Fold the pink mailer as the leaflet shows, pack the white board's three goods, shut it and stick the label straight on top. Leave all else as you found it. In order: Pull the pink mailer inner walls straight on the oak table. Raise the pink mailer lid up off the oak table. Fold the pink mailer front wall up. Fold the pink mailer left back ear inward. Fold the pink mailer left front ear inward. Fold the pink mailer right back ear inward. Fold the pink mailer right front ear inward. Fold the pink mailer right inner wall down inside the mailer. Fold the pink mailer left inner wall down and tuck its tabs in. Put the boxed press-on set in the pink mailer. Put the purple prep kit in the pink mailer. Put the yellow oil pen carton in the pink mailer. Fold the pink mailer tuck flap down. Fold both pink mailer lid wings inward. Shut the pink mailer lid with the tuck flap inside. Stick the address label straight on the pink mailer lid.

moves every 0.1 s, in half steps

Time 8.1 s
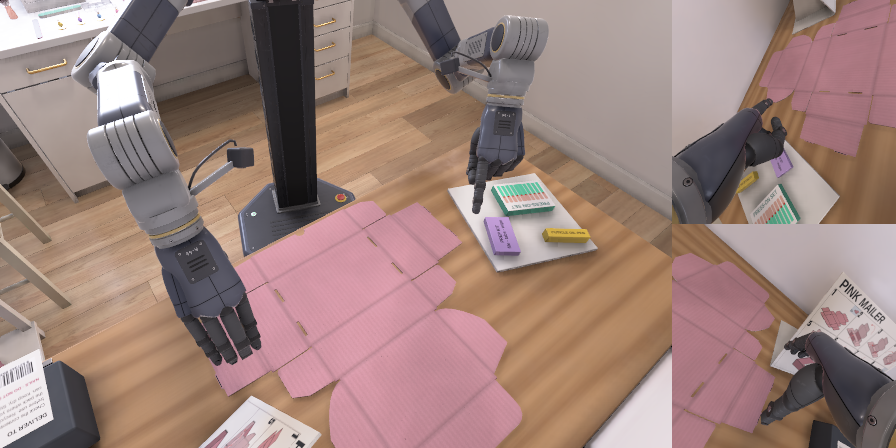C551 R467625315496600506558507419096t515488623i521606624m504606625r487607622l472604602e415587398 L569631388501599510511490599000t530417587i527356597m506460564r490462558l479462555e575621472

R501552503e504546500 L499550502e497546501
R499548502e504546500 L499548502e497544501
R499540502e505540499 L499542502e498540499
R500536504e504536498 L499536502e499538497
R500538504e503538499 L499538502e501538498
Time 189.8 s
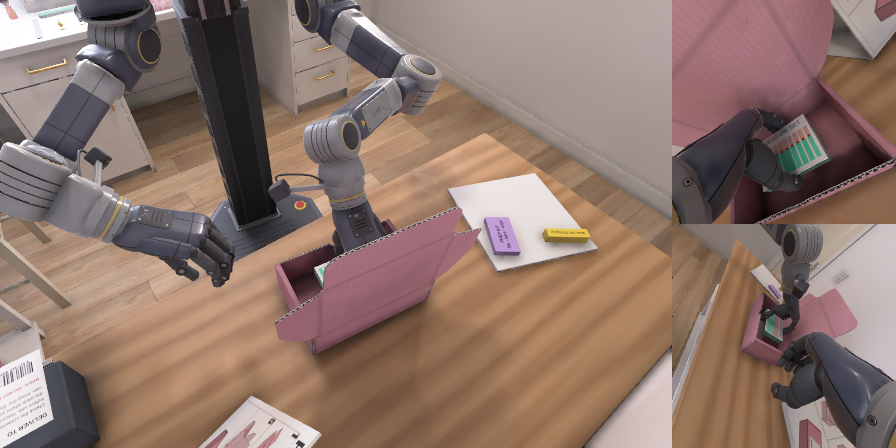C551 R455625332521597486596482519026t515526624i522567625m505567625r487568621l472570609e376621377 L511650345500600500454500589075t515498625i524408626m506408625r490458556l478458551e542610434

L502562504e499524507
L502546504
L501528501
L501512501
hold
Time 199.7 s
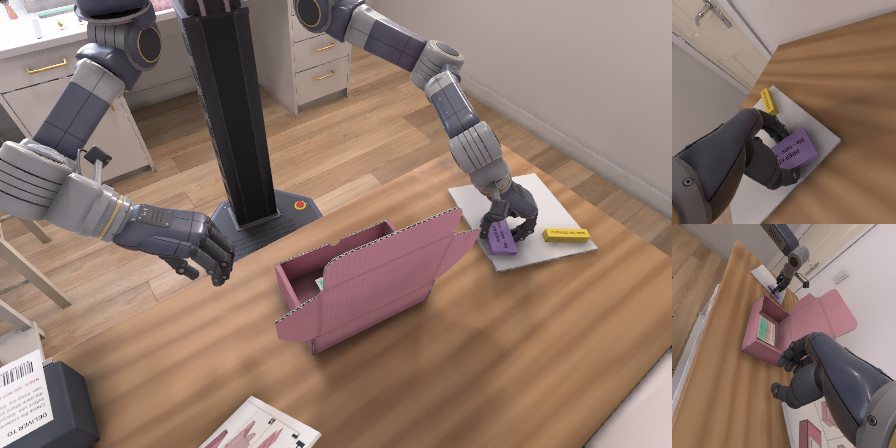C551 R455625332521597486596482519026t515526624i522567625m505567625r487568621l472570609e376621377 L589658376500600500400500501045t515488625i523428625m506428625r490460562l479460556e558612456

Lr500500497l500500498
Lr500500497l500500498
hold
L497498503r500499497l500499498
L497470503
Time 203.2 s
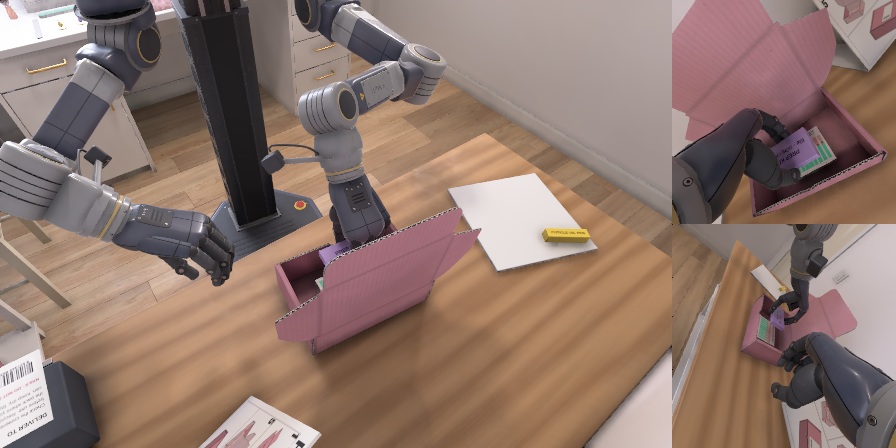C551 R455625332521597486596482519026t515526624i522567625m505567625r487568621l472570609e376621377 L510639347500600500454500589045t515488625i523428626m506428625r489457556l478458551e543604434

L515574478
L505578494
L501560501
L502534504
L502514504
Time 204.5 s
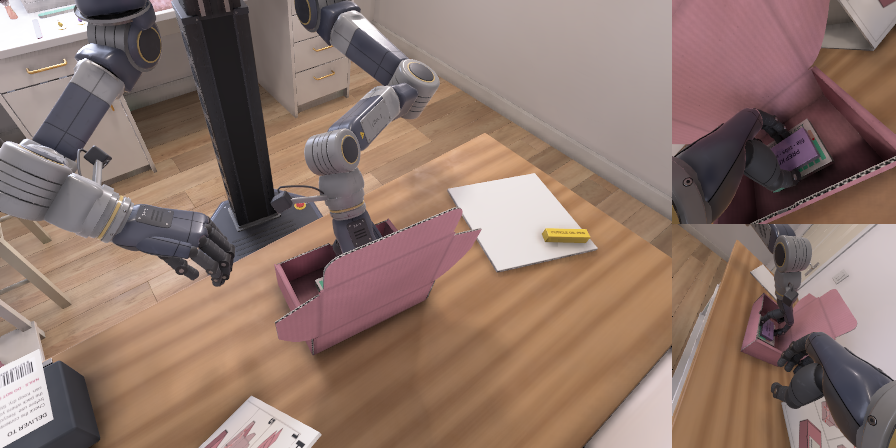C551 R455625332521597486596482519026t515526624i522567625m505567625r487568621l472570609e376621377 L511655345500600500454500589049t515491625i523427625m506426625r489457556l478458551e541613435

Lt500507500i500487500m500488500r500501502l500501501
Lt500505500i500484500m500486500r501503503l501502505
Lt500501500i500485500m500487500r500501505l500501503
Lt500496500i500492499m500491500r500501503l501502503
Li500501500r500500502l501502503
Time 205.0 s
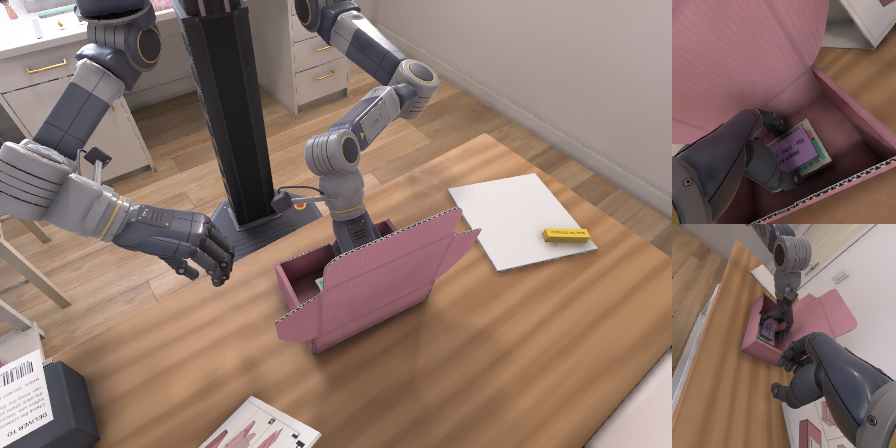C551 R455625332521597486596482519026t515526624i522567625m505567625r487568621l472570609e376621377 L511655345500600500454500589069t515494625i523409625m506410625r490459561l478461556e541613435

Li500505500m501500500r500500502
Lm500505500r500500502
Lt501497500i500501500m500501500r500501504l500499502
Lt501485499i500506500m500506500r500500502l500499500
Lt502475497i500512500m500510499r500499498l501499498
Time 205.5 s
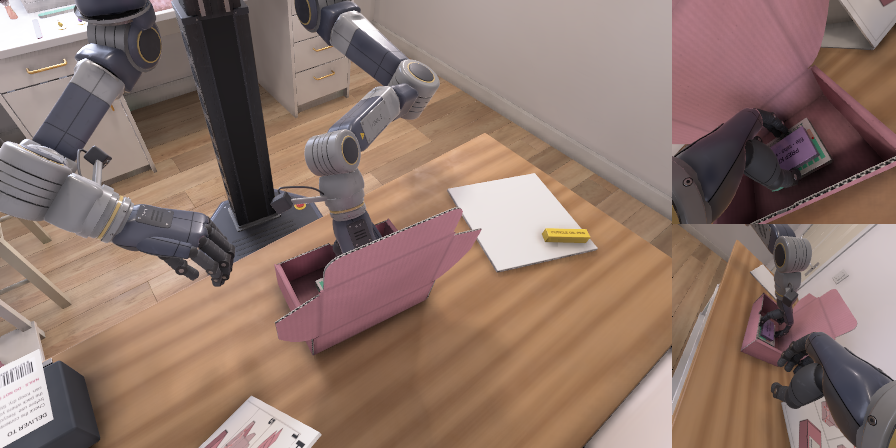C551 R455625332521597486596482519026t515526624i522567625m505567625r487568621l472570609e376621377 L511655345500600500454500589061t515489624i523415625m506412625r490460564l479461558e541613435

Lt501479497r500500497
Lt501485499i500507500m500508499r500500497l501499497
Lt501490499i499505499m499505499r500500497
Lt501493500i500503500m499504500l500500498
Lt501496500i500502500m500502500r500499497l500500498
L500484503t501497500i500501500l500499498e501484496
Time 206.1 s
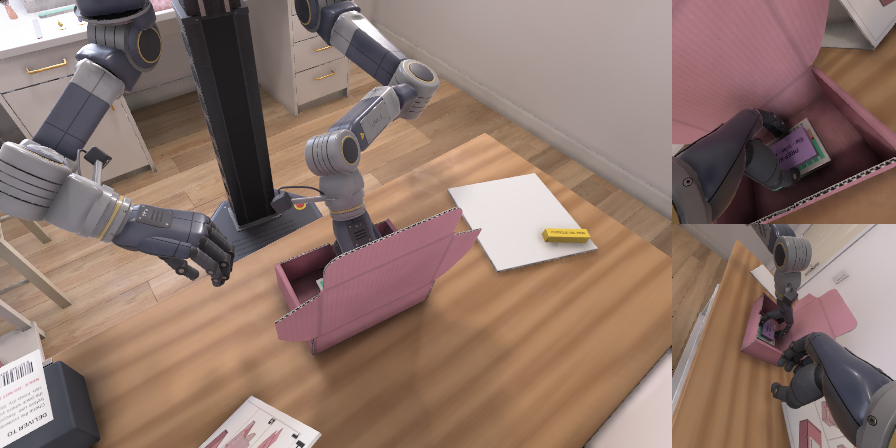C551 R455625332521597486596482519026t515526624i522567625m505567625r487568621l472570609e376621377 L511655345500600500454500589061t515489625i524415625m507412625r490459559l479460553e541613435

L500456503t501499500m500501500r500499500l500499500
L500432503i500501500r500500502l500500502
L499426504t501500500i500499500r500500503
L495430514i500501500m500502500r500501503l500501502
L486434530t500503500i500499500m500502500r500501505l500501504
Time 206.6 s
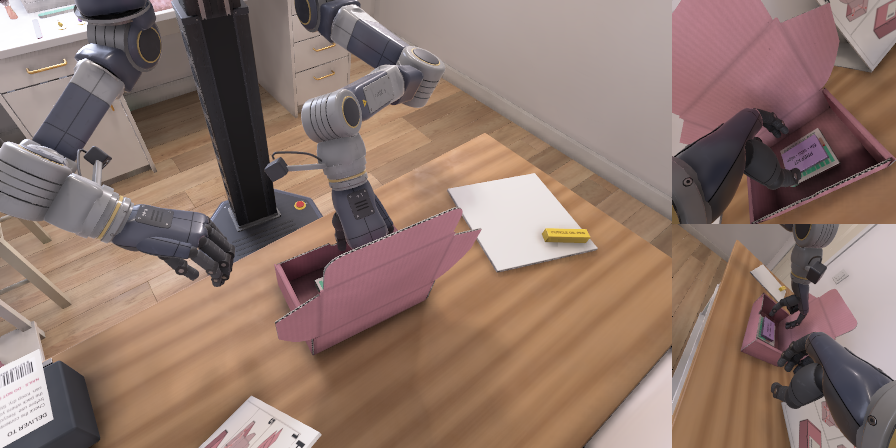C551 R455625332521597486596482519026t515526624i522567625m505567625r487568621l472570609e376621377 L510637347500600500454500589060t516489625i524415625m507413625r490459562l478460556e542605434

L485450532r500501505e506472500
L492476517r500500502l501501503
Lr500500501
hold
hold
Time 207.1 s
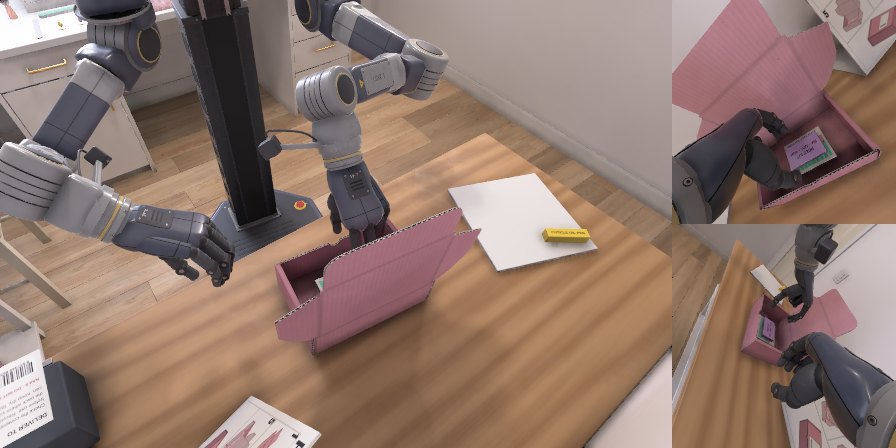C551 R455625332521597486596482519026t515526624i522567625m505567625r487568621l472570609e376621377 L509632350500600500454500589062t515491625i524414625m506414625r490460566l479461559e543602434

L533492530501504496500t500492500i500508500m500508500
L565484559502508491500t500497500i500502500m500502500
L577482570502508491500t500485499i499507500m500507499r500500499l500499499
L575484569502510491500t500496500i500505500m500505500r500500501l500499500e556502570
L575486566502510491500t500497500l500500501e550494570
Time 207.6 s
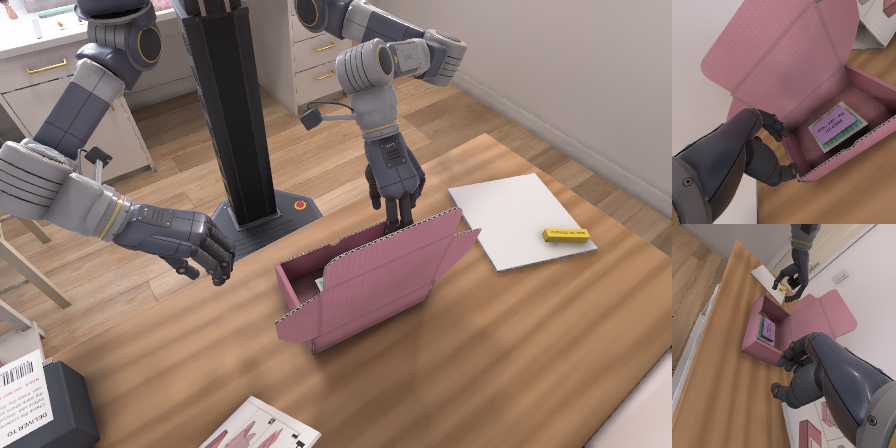C551 R456625332521597486596482519026t515526624i522567625m505567625r487568621l472570609e376621377 L527629365507600501461502592043t515481624i523423625m506423625r491460566l479461559e555602447

L578488560502510491500t500498500m500501500r500500501l500500501e544500573
L584494547504510490500t501483497i499508499m500507498r500500498l500500498e534506566
L591502534504510490500t500500499i500501500m500501500r499500500l500501500e525508558
L594510518502512489500t499504500i501500500m500500501l500500501e521508554
L597512510502512489500i501498500m500498501r500500501l500500501e515506543
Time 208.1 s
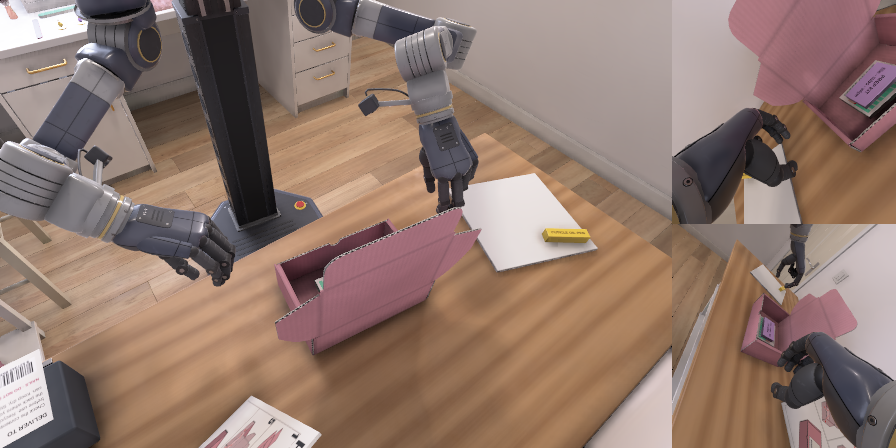C551 R456625332521597486596482519026t515526624i522567625m505567625r487568621l472570609e376621377 L549629374516599502470503595036t515477624i524426625m506426625r490460566l479461559e565603466

L597514507502512489500e510508536
L597514507502512489500e507508528
L597514507504512487500e505506524
L597516507502512486500e504508520
L596516504501512487500e502508515
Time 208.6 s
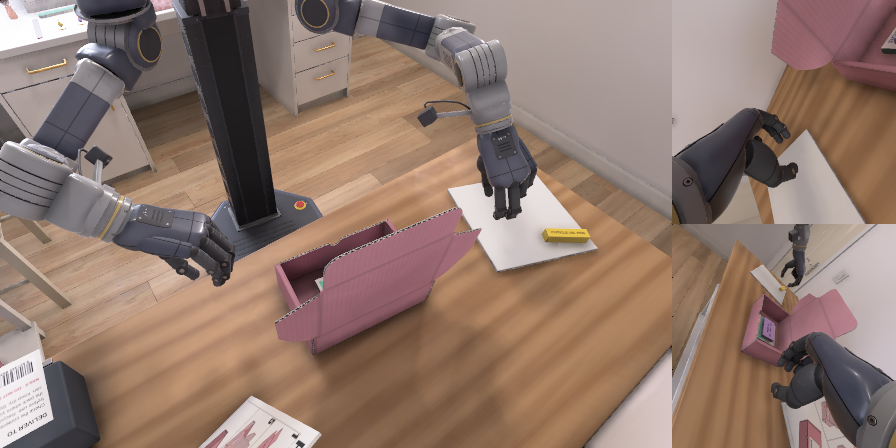C551 R456625332521597486596482519026t515526624i522567625m505567625r487568621l472570609e376621377 L580634375529596503482502598039t515480624i524426625m506425625r490460566l479461560e567605474

L596514504502512489500e502500510
L597512507502510489500
L597512507501512487500
L595514505501512487500
L595516505501512487500
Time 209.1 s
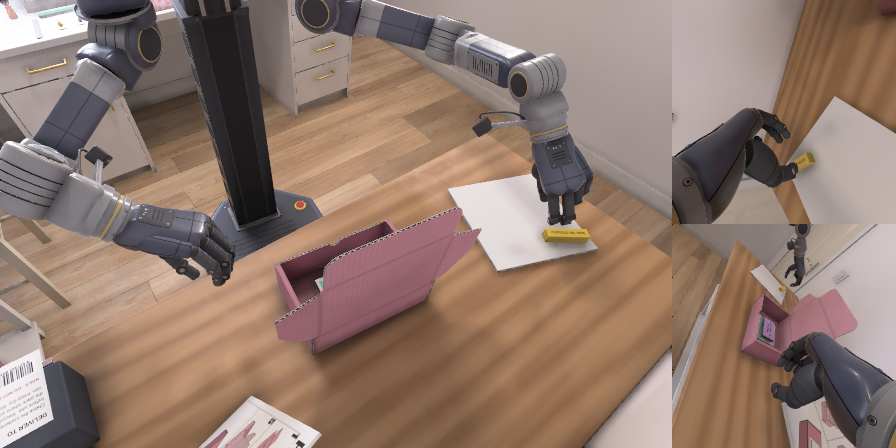C551 R456625332521597486596482519026t515526624i522567625m505567625r487568621l472570609e376621377 L607638376539592501494501600039t515480624i524426625m506425625r490460566l479461560e567606475

L595514505502512486500
L588512507504510487500
L553506505501508493500
hold
L499498501
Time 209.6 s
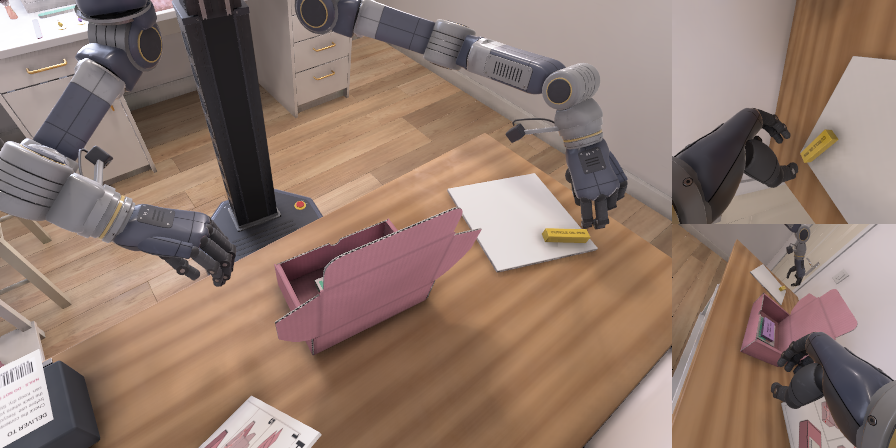C551 R456625332521597486596482519026t515526624i522567625m505567625r487568621l472570609e376621377 L623640377545589500501500600039t515480624i524426625m506425625r490460566l479461560e566606470

hold
L499504501e500496497
L500528500500502500500e497510494
L506554500500504500500e492524490
L504560498500504500500e490528491
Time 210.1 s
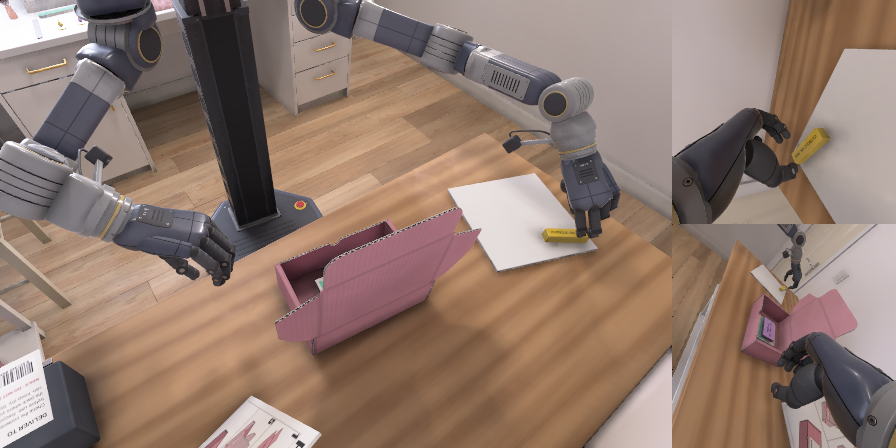C551 R456625332521597486596482519026t515526624i522567625m505567625r487568621l472570609e376621377 L624649377545589499503500600039t515480624i524426625m506425625r490460566l479461560e565609470

L501550501e493524493
L499540501499502499500e494520495
L497534503
L496520502
hold
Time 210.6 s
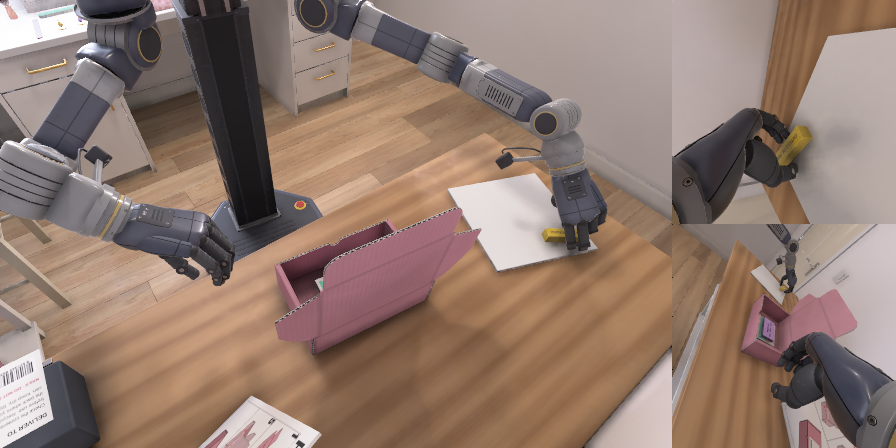C551 R456625332521597486596482519026t515526624i522567625m505567625r487568621l472570609e376621377 L624657376546589498504501600039t515480624i524426625m506425625r490460566l479461560e564614469

hold
Lt500496500i500503500m500504500
Lm500505500
Lt500496500i500503500m500505500
Lt500496500i500503500m500505500
Li500503500m500505500
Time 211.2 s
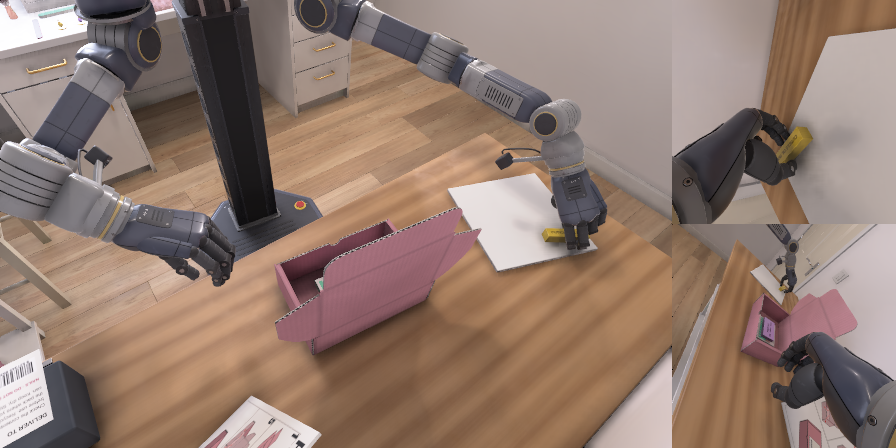C551 R456625332521597486596482519026t515526624i522567625m505567625r487568621l472570609e376621377 L624657376546589497504501600031t515475624i523428625m506431625r490460566l479461560e564614469

Lt500497500i500504500m500505500
L499504504503500500500t500497500m500505500
Lt500497500i501504500m500505500
L500504506t500497500i501505500m500505500
Lt500501500m500500499
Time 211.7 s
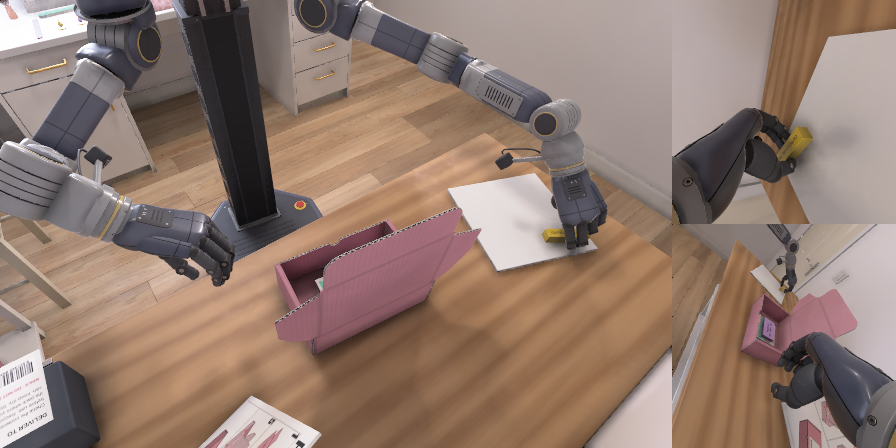C551 R455625332521597486596482519026t515526624i522567625m505567625r487568621l472570609e376621377 L624657376546589497504501600024t515472624i523429626m507438626r490460566l479461560e564614469

Li500506500m500499499
Li500507500
Li500508499
Li500509499
Li500509499
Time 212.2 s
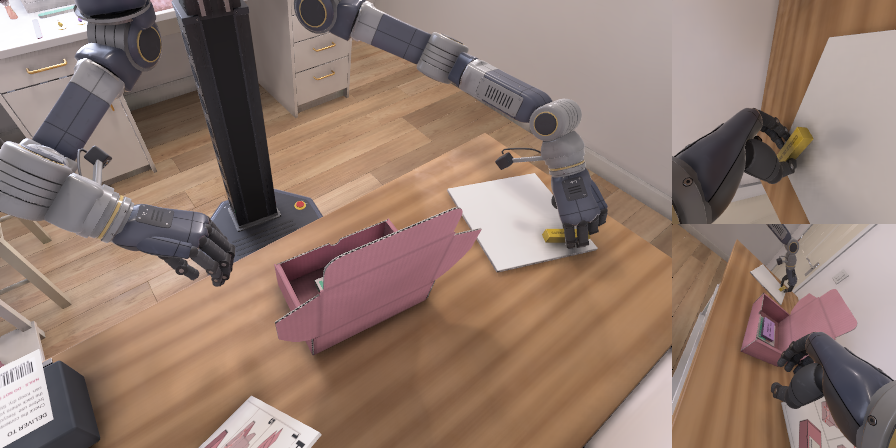C551 R455625332521597486596482519026t515526624i522567625m505567625r487568621l472570609e376621377 L624657376546589497504501600024t515473624i524433626m507437625r490460566l479461560e564614469

Li500508499
Li500509499
Li500509499
Li500509499
Li500511498
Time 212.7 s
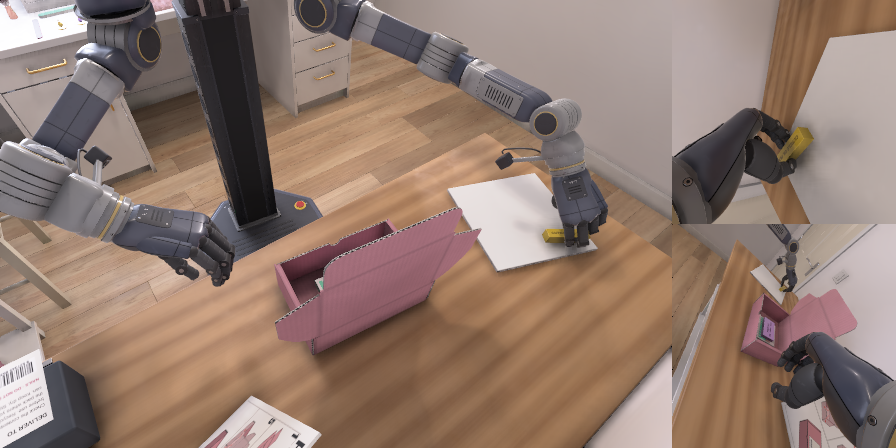C551 R455625332521597486596482519026t515526624i522567625m505567625r487568621l472570609e376621377 L624656376546589497504501600021t515473624i524437627m507437625r490460566l479461560e564613469

Li499511498
Lt500496499i499506498m500501500
Lt501490498i498506497m500503499r500500498l500500498
Lt502486497i498508497m499505498r500500497l501500497
Lt502488497i498509497r500500497
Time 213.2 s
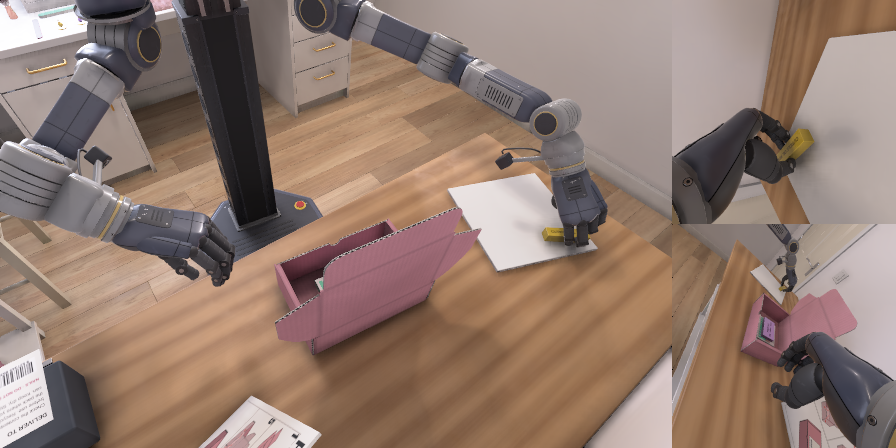C551 R455625332521597486596482519026t515526624i522567625m505567625r487568621l472570609e376621377 L624657376546589497504501600018t514472624i524439626m506438625r490460564l479461558e564614469

L502506507i499510497r500500497l501499497
Lr500500497
Lr500500497l500500498
Lr500500497l500500498
L502502507
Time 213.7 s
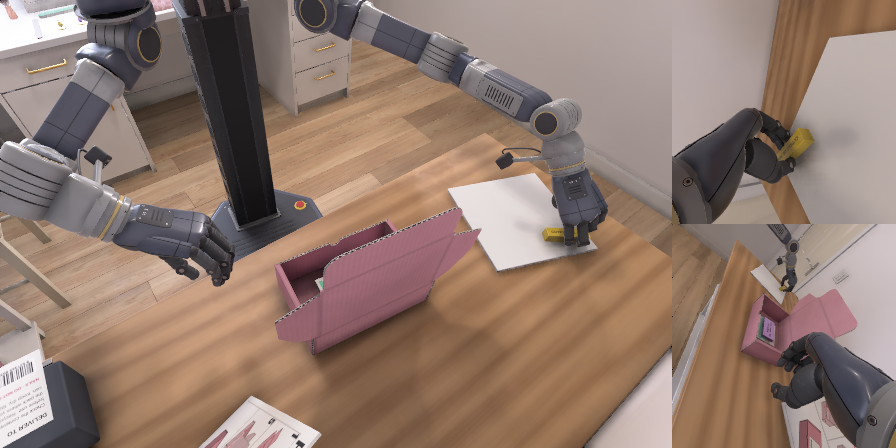C551 R456625332521597486596482519026t515526624i522567625m505567625r487568621l472570609e376621377 L624656376546589497504501600017t515471624i525439626m506438625r491460559l479460554e564613469

L502474507r500499497l500499498
L497440506
L483422501500504500500t501493499i498508498m500503500l500499498
L463428499500510500500r499499499l500499499
L435452495500518500500m500502499e508486521
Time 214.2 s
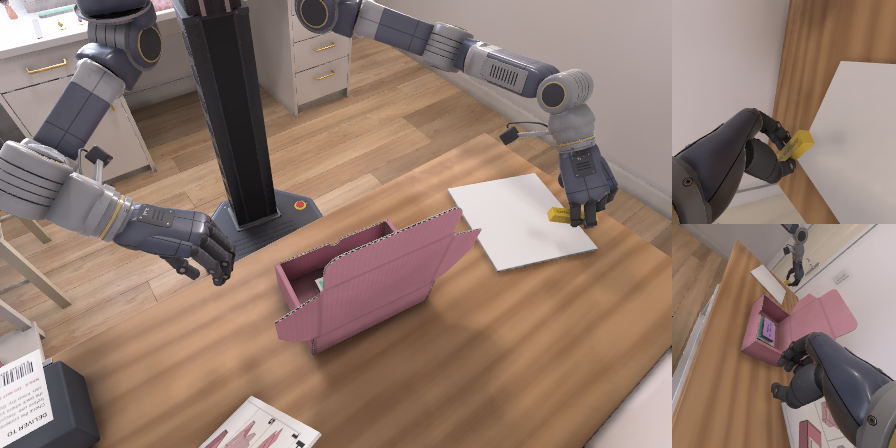C551 R456625332521597486596482519026t515526624i522567625m505567625r487568621l472570609e376621377 L619641376546589495509500600018t514473624i524441626m506439625r490459557l478459551e566608471

L410476491500526500500t502491498i499506498r499498499
L399488492501530501500
L396490489501532501500t503489497i499507498m500502499
L396490489500532500500t503488497m500503499
L396490489500530500500t503488497i498508497m500504499e499508504
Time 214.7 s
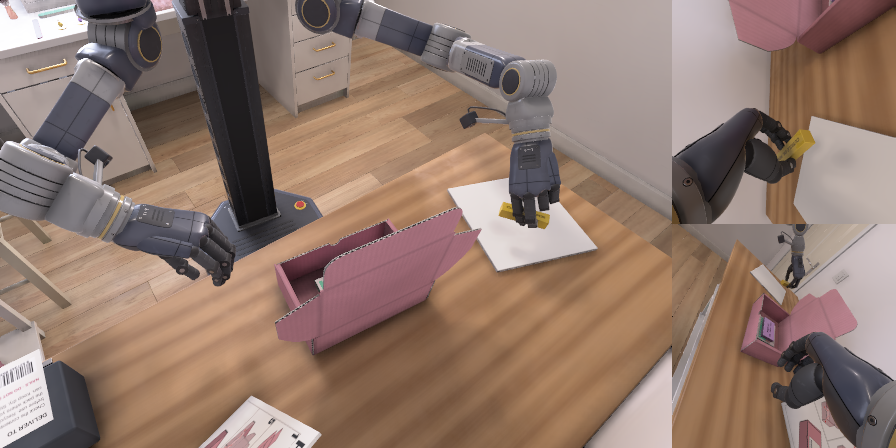C551 R456625332521597486596482519026t515526624i522567625m505567625r487568621l472570609e376621377 L591638372543589483537500593018t514472624i525441627m506439625r490457556l478458551e566611477

L398490491501530501500i498509497e499504499
L398490491500530503500e498502490
L397490488499530501500
L397490488500530500500t502490498i498508498m500503499
L399490486501530501500t502491498i498507498m500502499
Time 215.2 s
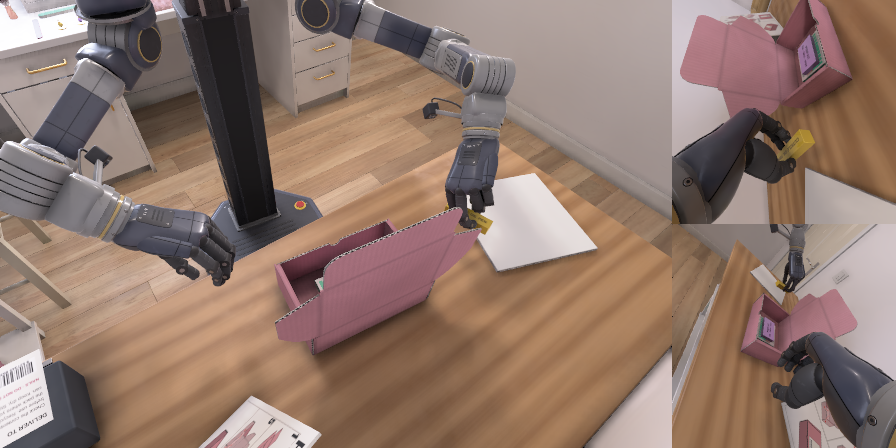C551 R456625332521597486596482519026t515526624i522567625m505567625r487568621l472570609e376621377 L562635368536589472562500578018t515472624i525441627m506439625r490457556l478458551e566612475

L399490484501528501500e493498469
L401494478499526501500t502491498e491494462
L402496471499524501500e487498455
L404498466500522500500e483496450
L404498466500520500500e479494443
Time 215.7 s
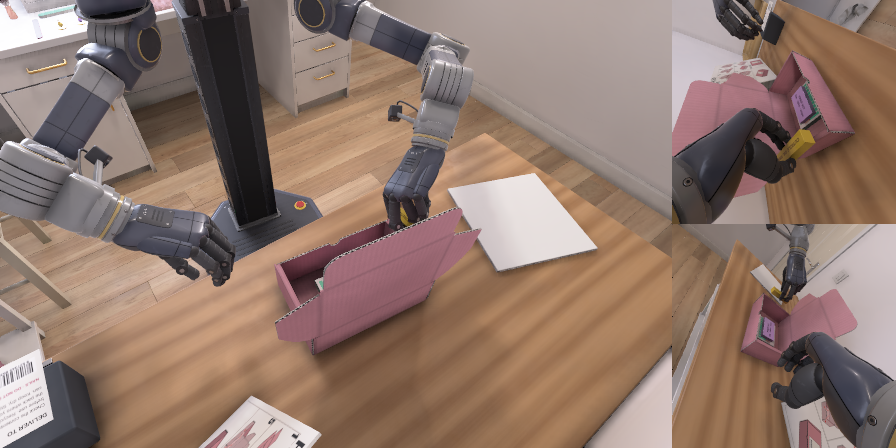C551 R456625332521597486596482519026t515526624i522567625m505567625r487568621l472570609e376621377 L534635360528589464579500561018t515473624i524441627m506439625r490457556l478458551e563611464

L405498465500518500500e475496442
L405498465500518500500e472494442
L405498465499520501500e467494441
L412496469499518501500e466494445
L447498481500512500500e477496466
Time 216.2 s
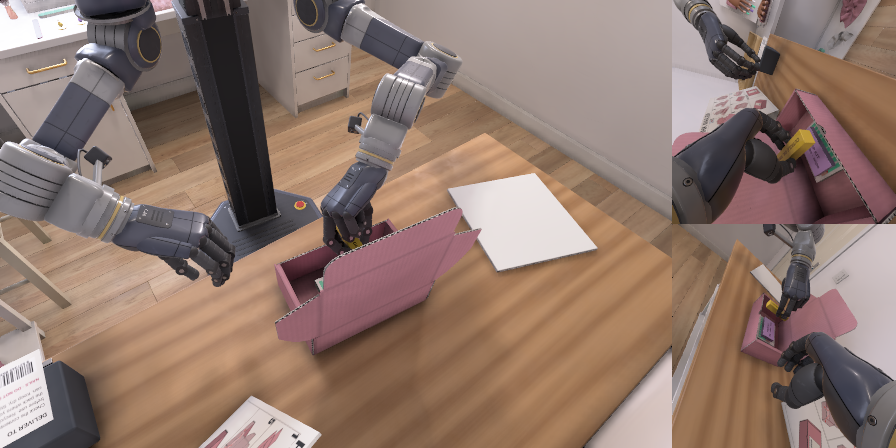C551 R455625332521597486596482519026t515526624i522567625m505567625r487568621l472570609e376621377 L509634350521589460588500547018t515473624i524441627m506439625r490457556l478458551e555609448

L483498495
hold
hold
L511524485
L517550467
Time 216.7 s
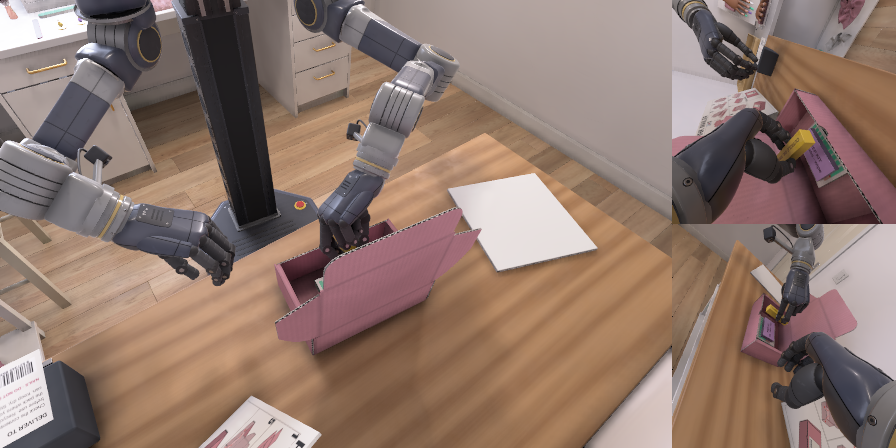C551 R455625332521597486596482519026t515526624i522567625m505567625r487568621l472570609e376621377 L510638347521589460589500546018t515473624i524441627m506439625r490457556l478458551e553610446

L512564475
L505562491
L501546501
L502526504e500510506
L502512504
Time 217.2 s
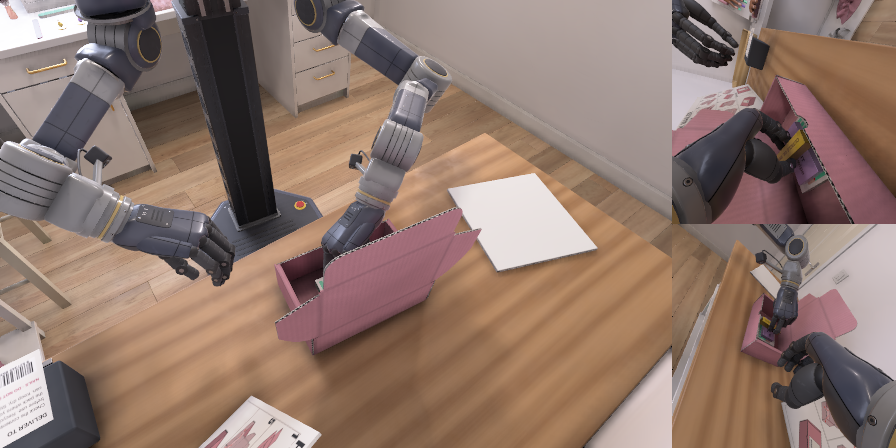C551 R455625332521597486596482519026t515526624i522567625m505567625r487568621l472570609e376621377 L511650345521589460589500546018t514473624i524441627m506439625r490457556l478458551e550617446

hold
L500506503500500500500t503489498m500503499
Lt503488497
Lt503487497i499507498
Lt502490498i499506498m500502499
Lt501497499i500502499m500501499
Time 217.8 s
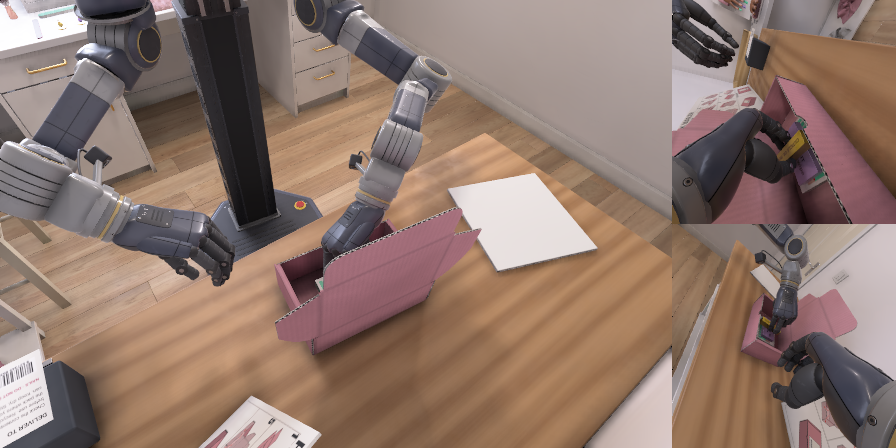C551 R455625332521597486596482519026t515526624i522567625m505567625r487568621l472570609e376621377 L511650345521589459589501546018t514473624i524441626m506439625r490457556l478458551e551617446

Lt500501500i500499500m500499500
Lt500502500i500498500m500498500
Lt500503500i500496500m500496500
Lt500504500i500494500m500495500
Lt501508500i501485500m500491501r500501502l500501502
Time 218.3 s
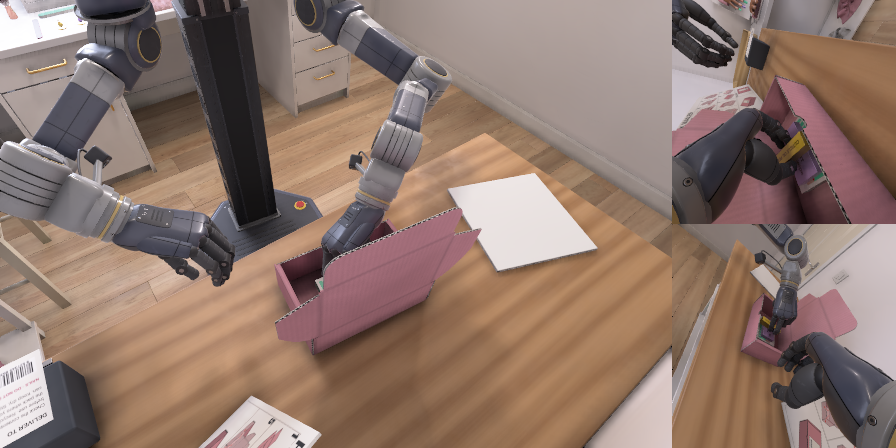C551 R455625332521597486596482519026t515526624i522567625m505567625r487568621l472570609e376621377 L511650345521589459589500546025t514477624i523440625m506435624r490457556l478458551e551617446

Lt501504500i500481500m500492501r500502506l501502505
Lt501500500i500481500r500502506l500501504
Li500486499r500500502
Lm500499500r500500502l500500502
Li501496500r500500502
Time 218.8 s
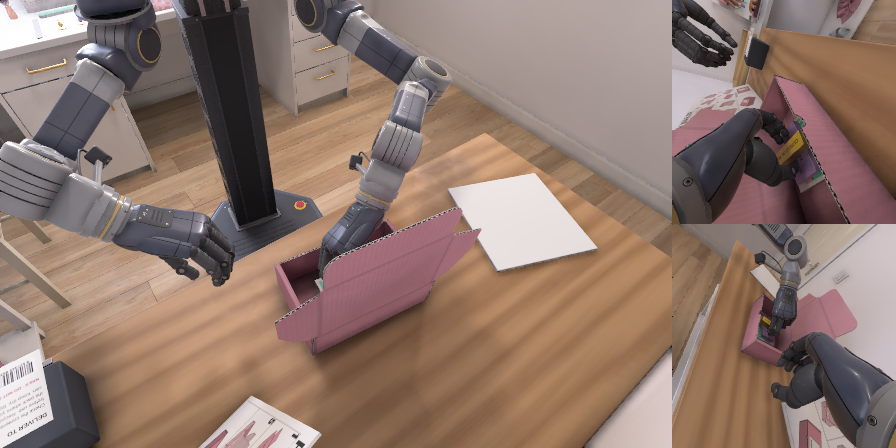C551 R456625332521597486596482519026t515526624i522567625m505567625r487568621l472570609e376621377 L511651345521589459589500546041t515480625i523420624m506427625r490459562l478460556e551617446

Li501499501
Li502501501r500500502l500500502
L500496503i502503501r500500502
L500464503i501504501l501500501
L499428504i501505501r500500501
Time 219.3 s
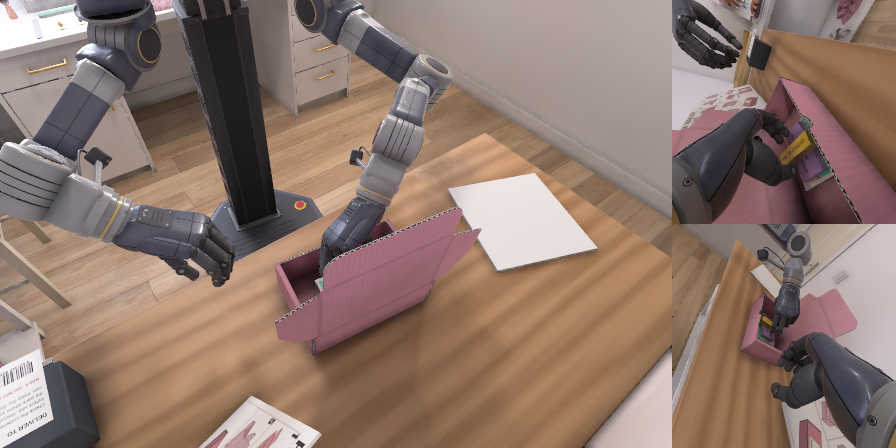C551 R456625332521597486596482519026t515526624i522567625m505567625r487568621l472570609e376621377 L511648345521589460589500546040t515480625i525422625m506427625r490459565l478460559e551616446

L490412520i499504500l501501501
L480418536i499503500e514458502
L489450527
L498484511
hold
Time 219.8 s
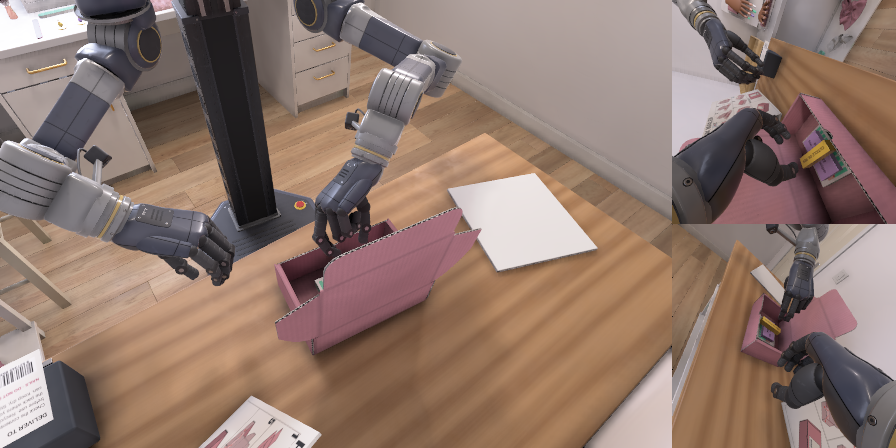C551 R455625332521597486596482519026t515526624i522567625m505567625r487568621l472570609e376621377 L509632350521589459589500546038t515480625i524427626m506427625r490459566l479461560e554608446

hold
hold
Rt499496502i500506502m499503501r500499500
Rt499485503i500516503m500512503r501488493l501495499
Rt500472501i502530501m501526502r502475476l504480489
Rt500469497i502530497m502529500r503474455l507470471
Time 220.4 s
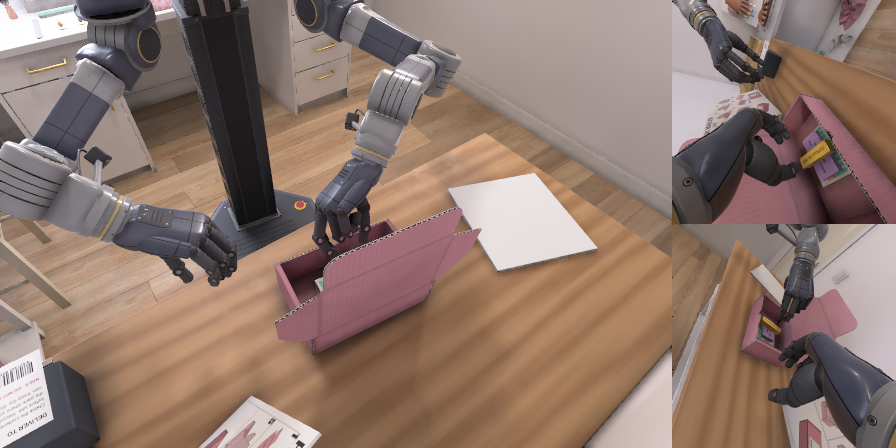C551 R455625332521597486596482519057t515511627i522585628m504580628r488553611l474561606e376621377 L508632350521589460589500546038t515480625i524427626m506427625r490459566l479461560e554608446

Rt501477496i502520496m502526497r502486458l505477461
Rt500488497l502490467
Ri500503499r500503491l500499480
Rm500502500r500501496l500501492
Rr500500497l500501497
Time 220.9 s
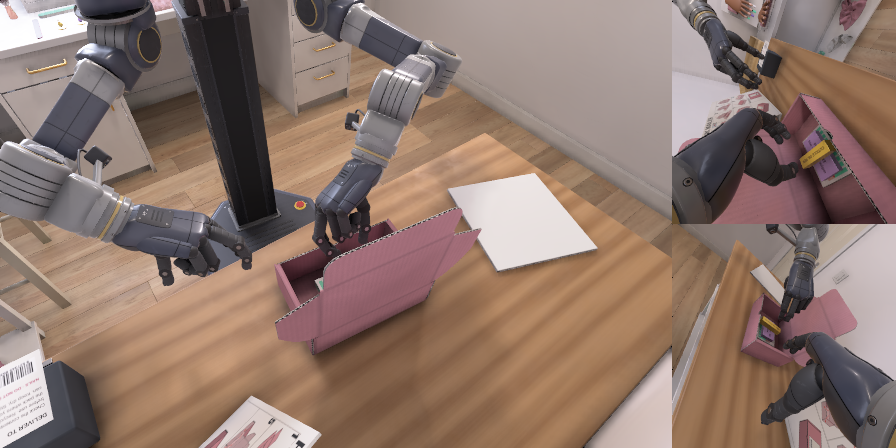C551 R455625332521597486596482519096t515488623i524606624m506606625r490540568l479539561e376621377 L508632350521589460589500546038t515480625i524427626m506427625r490459566l479461560e554608446

Rl500500499
Rl500500499
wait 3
Le491518495
L499498501e480542490
Le471550484
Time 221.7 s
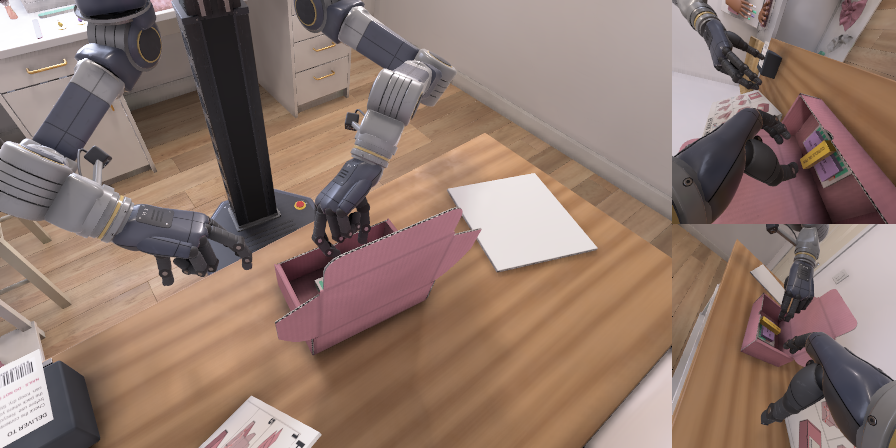C551 R455625332521597486596482519096t515488623i524606624m506606625r490540566l478539560e376621377 L508632350521589459589500546038t515480625i524427626m506427625r490459566l479461560e552612445

Le468548485
Le465546485
Le462546485
Le468534487
hold
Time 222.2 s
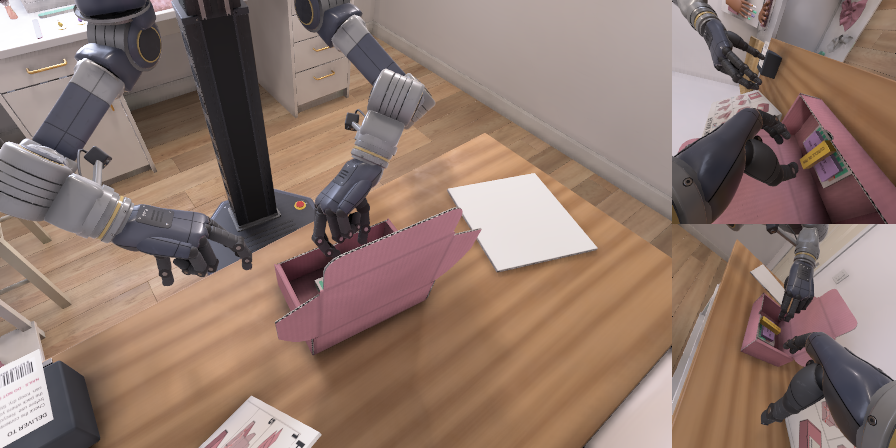C551 R455625332521597486596482519096t515488623i524606624m506606625r490540566l478539560e376621377 L508632350521589460589500546038t515480625i524427626m506427625r490459566l479461560e543624442

hold
hold
R503500503t500502501i500499501m500499500 L503494503499496501500t500499500i500501500m500501500
R513504506500496500500t500514501i500487501m500491500 L507472507496480510500t500496500i500502500m500502500
R523508510497494500500t500516501i500485501m500488500 L512448511491462519500t500492498i500504499m500504499r500500498l500500498
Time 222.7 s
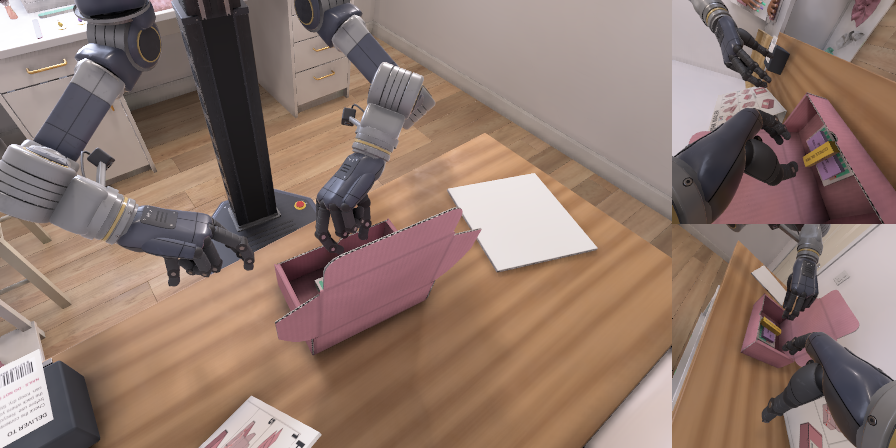C551 R457626332521597487596482521090t515494624i524597626m506601625r490540566l478539560e376621377 L509628350521589460583506555034t515477625i524428626m506429625r490460566l479461560e543625442

R529508513497494500500t500513501i500489500m500488500 L516436512490454523500t500499500i500501500m500501500r500501500l500499500
R529508513497492500500i500490500m500488500 L515434513491454524500r500500501l500500501
R527508511496492499500i500488500m500488500 L515434511490454523500l500500501
R527510511497492497500t500501498i500489500m500488500 L513438509490454523500m500499500
R529510513499492499500t500506499i500489500m500488500 L513436512490454523500
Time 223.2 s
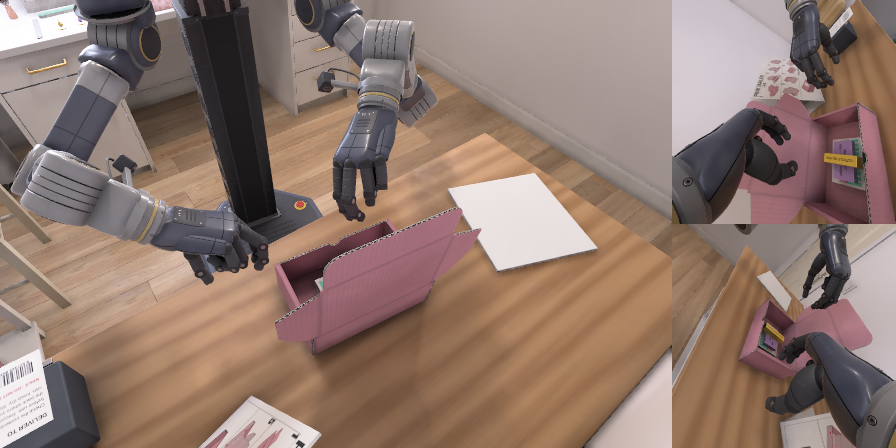C551 R465629335523596486594482529060t515505625i524579626m506581625r490540566l478539560e381623376 L513610353518590460547528584033t515477625i524429626m506429625r490460566l478461560e544624443

R529508513497494500500t500509500i500495500m500488500 L513436512491454522500
R527508511496494499500t500510500i500494500m500495500 L516436506491454522500
R529508513497492497500t500511500m500496500 L515438498490454523500
R527510511499492499500t500499500i500498500 L519440482490454523500
R527510511497492500500t501508499i500494499m500493499r500501498l501500499e515496495 L525442463490454523500
